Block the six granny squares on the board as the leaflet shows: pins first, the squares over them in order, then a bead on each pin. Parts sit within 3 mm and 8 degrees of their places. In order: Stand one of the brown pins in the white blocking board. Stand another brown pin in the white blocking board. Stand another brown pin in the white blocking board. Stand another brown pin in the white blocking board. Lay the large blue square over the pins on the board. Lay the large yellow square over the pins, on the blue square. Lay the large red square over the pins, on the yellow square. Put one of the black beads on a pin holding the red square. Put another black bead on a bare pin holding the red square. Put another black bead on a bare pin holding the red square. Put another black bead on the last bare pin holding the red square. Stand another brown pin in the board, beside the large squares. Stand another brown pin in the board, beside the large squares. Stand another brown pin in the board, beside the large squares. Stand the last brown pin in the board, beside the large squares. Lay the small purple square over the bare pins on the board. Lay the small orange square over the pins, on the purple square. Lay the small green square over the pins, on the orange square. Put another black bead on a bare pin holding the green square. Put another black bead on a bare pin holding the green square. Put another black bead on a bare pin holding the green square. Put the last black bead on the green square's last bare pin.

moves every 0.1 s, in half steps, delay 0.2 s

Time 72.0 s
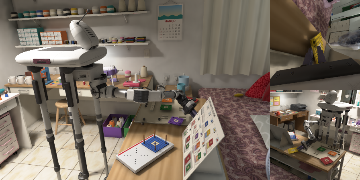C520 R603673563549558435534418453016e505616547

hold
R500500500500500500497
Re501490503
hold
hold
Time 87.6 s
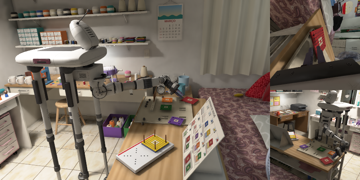C520 R599673669564556447545417467015e517621623

R510506491
R503502497
hold
hold
hold
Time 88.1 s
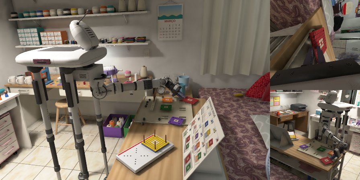C520 R602675666564556447545417468014e517623622

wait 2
R503500499
R503500497
R504500495
R506500496
R507492494499500497500
R507486494498502495500
R507482494498502495500
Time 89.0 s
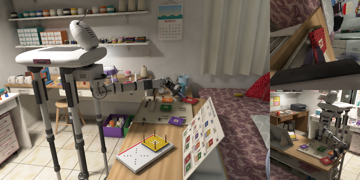C520 R603675665564556447545417468015e518623621

R506484496498502495500
R503490497499500497500
R501496498
hold
R500500500500500500495
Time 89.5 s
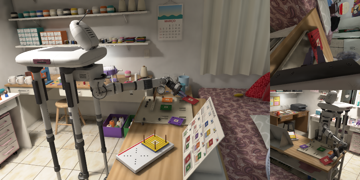C520 R604672664566552446542415468015e518622621

hold
R500500500500500500495
hold
R500500500500500500497
hold
hold
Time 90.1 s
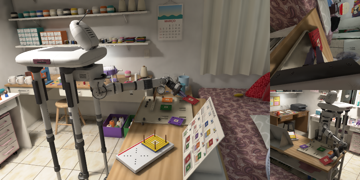C520 R604672664566552446542415468009e518622621

R500500500500500500504
R500500500500500500504
hold
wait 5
R503484497500500496500
R507464494499502491500
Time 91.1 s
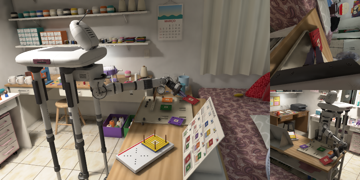C520 R604671664566552446542415469008e518622621

R507450494
R503448497499500497504e501470494
R501454498e500468496
R500466500
R500482500
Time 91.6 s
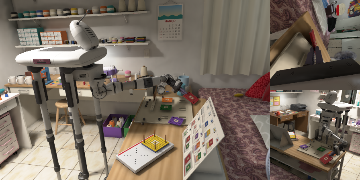C520 R606662663568549445538413469006e518618620

hold
hold
hold
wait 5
R491486476497502497490
R479474448496502494500
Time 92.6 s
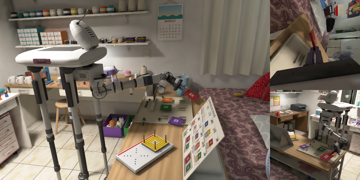C520 R606658663568549445538413469006e518615619

R468476417492504492500
R460486400489506491500e507472403
R456494394489506489500e500470402
R457496392489506489500e494472406
R456496390489506489500e490476411
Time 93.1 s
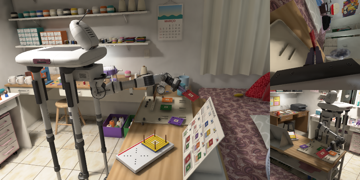C520 R599654648569542441532409473006e520609602

R455496392488506488500e485476413
R455496392488506488500e483482419
R455498392489508489500e477480421
R455498392489508489500e474480424
R455498392488506488500e470480427
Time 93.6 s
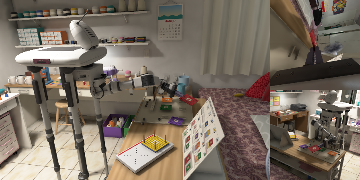C520 R588652620571528435521404481006e517603578

R455496392488506488500e467478429
R454496393489506489500e464478432
R454496393489506489500e460478435
R452496394489506491500e459480439
R448496397491506492500e454480439
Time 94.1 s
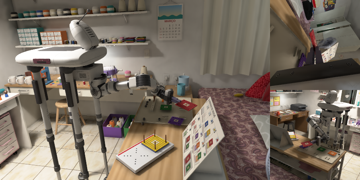C520 R576652591569514429510401490006e509597559

R445498400492506492500e453480443
R439498402494504493500e445474442
R436498405493502495500e437488434
R430500409495502496500e423514415
R427502412e411522412
